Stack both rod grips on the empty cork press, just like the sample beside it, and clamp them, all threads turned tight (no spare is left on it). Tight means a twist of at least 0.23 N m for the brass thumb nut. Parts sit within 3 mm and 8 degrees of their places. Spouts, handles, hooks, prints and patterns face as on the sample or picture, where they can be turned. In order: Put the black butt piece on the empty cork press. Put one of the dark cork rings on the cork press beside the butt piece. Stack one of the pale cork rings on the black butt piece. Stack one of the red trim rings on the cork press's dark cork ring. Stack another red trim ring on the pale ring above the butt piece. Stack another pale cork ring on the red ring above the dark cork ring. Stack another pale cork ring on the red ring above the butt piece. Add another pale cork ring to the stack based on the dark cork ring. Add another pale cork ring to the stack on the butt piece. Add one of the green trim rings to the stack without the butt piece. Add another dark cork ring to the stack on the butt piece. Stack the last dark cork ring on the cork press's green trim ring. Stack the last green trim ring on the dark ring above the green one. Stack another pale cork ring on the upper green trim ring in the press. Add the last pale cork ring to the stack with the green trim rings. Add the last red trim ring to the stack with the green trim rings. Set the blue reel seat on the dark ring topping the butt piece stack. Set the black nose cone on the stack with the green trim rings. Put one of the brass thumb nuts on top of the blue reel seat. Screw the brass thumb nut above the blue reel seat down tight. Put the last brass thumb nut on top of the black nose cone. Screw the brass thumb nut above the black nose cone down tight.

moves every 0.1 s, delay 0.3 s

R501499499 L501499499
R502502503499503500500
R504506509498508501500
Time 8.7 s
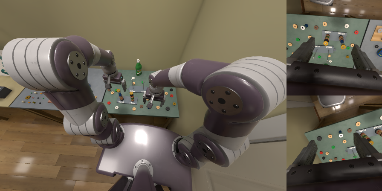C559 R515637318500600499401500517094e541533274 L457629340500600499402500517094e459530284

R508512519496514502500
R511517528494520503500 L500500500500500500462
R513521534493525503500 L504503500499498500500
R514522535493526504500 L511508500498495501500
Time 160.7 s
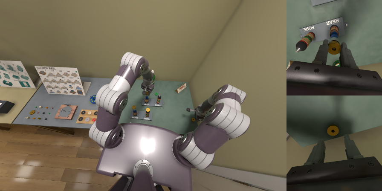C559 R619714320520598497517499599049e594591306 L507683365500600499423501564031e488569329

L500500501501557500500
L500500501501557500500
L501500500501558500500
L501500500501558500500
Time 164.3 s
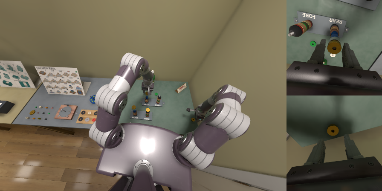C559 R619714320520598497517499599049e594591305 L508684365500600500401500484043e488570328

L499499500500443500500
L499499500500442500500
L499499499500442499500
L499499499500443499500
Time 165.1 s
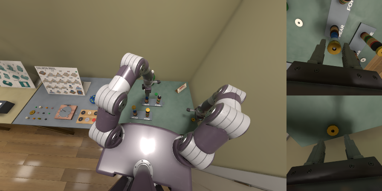C559 R619715320520598497517499599049e594591305 L508683365500600500525500403043e488570328

L499499499500487500500
hold
L499499499500500500486
hold
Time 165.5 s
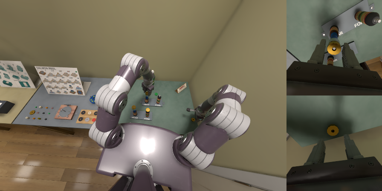C559 R619715320520598497517499599049e594591305 L508684366500600500577500436043e488570328

hold
hold
hold
L499499499500501500495
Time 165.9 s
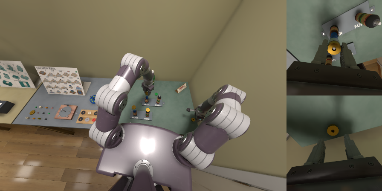C559 R619715320520598497517499599049e594591305 L508684366500600500577500436033e488570328

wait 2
L499499499500523500500
L499499499500546500500
L499499499500556500500
L498499499500557500500
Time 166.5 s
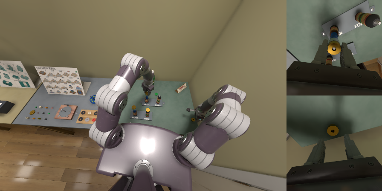C559 R619715320520598497517499599049e594591305 L508684366500600500575500434033e488570328

L498499499500557500500
L498499499501558500500
L498499500501558500500
L498499500501558500500
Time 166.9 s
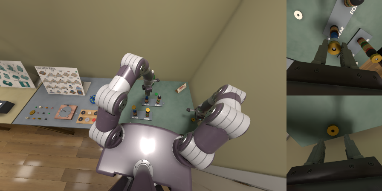C559 R619715320520598497517499599049e594591305 L508684365500600500504500400033e488570328

L498499500501557500500
L498499501501557500500
L498499501501558500500
L498499501501557500500
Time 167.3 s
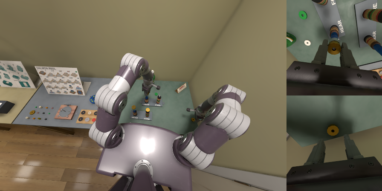C559 R619714320520598497517499599049e594591305 L508684365500600500428500430033e488570328

L499499501501557500500
L499499501501557500500
L499499501501558500500
L499499501501558500500
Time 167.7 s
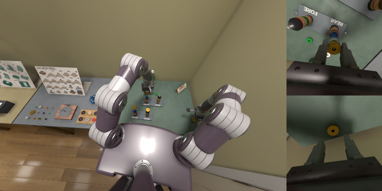C559 R619714320520598497517499599049e594591306 L507684365500600499400500507033e488570328

L500499501501558500500
L500499501501558500500
L500499501501557500500
L500499501501557500500
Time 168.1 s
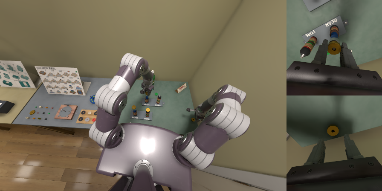C559 R619714320520598497517499599049e594591305 L507684365500600499438501579033e488570328

L501499501501557500500
L501500500501558500500
L501500500501557499500
L501500500501557499500
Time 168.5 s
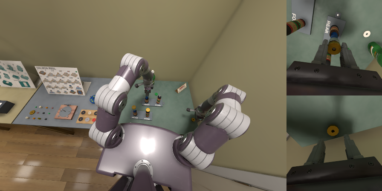C559 R619714320520598497517499599049e594591305 L507684365499600499517501599033e488570328

L501500499501558499500
L501500499501558500500
L500500499501557500500
L500500499500553500510
